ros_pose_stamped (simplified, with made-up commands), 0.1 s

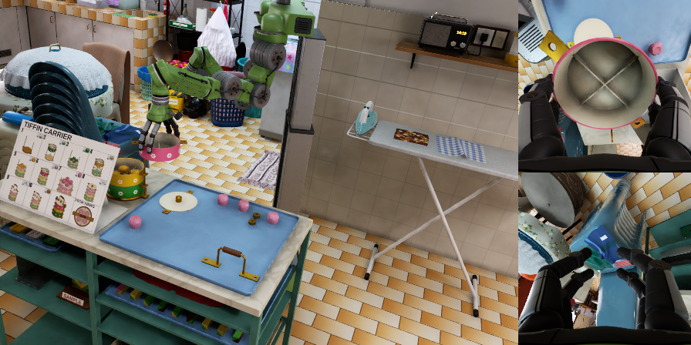R 516 -265 992, 51 -9 -85, -39 86 -33, 35, tips 18 -26 147, 18 25 146, -18 25 146, -18 -26 146. L 449 557 1069, 0 0 -100, 51 86 0, 126, tips 19 75 145, 18 -75 145, -18 -75 146, -18 75 145. Base. Camera 189 2063 1761, -6 -89 -46, -99 1 11
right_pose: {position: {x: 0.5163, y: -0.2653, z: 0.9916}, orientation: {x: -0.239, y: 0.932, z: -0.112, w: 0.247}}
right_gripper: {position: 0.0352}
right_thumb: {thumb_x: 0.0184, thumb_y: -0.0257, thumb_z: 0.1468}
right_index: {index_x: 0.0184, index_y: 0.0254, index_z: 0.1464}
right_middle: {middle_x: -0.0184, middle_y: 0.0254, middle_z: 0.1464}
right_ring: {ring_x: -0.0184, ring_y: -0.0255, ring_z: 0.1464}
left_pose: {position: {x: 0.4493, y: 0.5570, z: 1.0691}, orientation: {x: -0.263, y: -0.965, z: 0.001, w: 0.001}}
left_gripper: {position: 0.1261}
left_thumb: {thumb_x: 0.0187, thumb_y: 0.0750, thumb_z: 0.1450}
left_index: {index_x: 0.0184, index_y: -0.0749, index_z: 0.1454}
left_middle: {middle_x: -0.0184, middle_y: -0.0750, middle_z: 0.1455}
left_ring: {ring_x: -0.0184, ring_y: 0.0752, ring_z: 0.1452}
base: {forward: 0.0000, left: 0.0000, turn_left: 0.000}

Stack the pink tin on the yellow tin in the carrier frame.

right_pose: {position: {x: 0.5165, y: -0.2652, z: 0.9918}, orientation: {x: -0.239, y: 0.932, z: -0.111, w: 0.248}}
right_gripper: {position: 0.0356}
right_thumb: {thumb_x: 0.0184, thumb_y: -0.0259, thumb_z: 0.1468}
right_index: {index_x: 0.0184, index_y: 0.0258, index_z: 0.1464}
right_middle: {middle_x: -0.0184, middle_y: 0.0258, middle_z: 0.1464}
right_ring: {ring_x: -0.0184, ring_y: -0.0259, ring_z: 0.1465}
left_pose: {position: {x: 0.5063, y: 0.5252, z: 1.0728}, orientation: {x: -0.379, y: -0.926, z: 0.002, w: -0.004}}
left_gripper: {position: 0.1188}
left_thumb: {thumb_x: 0.0181, thumb_y: 0.0628, thumb_z: 0.1488}
left_index: {index_x: 0.0184, index_y: -0.0539, index_z: 0.1514}
left_middle: {middle_x: -0.0184, middle_y: -0.0540, middle_z: 0.1515}
left_ring: {ring_x: -0.0184, ring_y: 0.0533, ring_z: 0.1512}
base: {forward: 0.0001, left: -0.0002, turn_left: 0.000}
